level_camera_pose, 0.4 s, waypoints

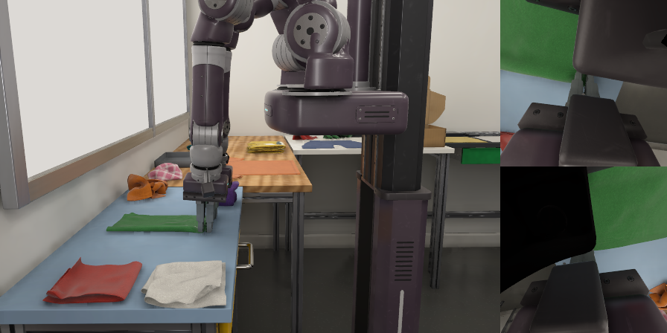R -101 322 1032, -6 100 -2, -100 -5 5, 3. L -107 321 935, -6 98 18, 100 7 -4, 9. Base. Camera 1136, 0 19 98, 100 1 0
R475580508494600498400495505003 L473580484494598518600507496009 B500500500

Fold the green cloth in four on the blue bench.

R474579508495600498400495505003 L472579484496598518600505496007
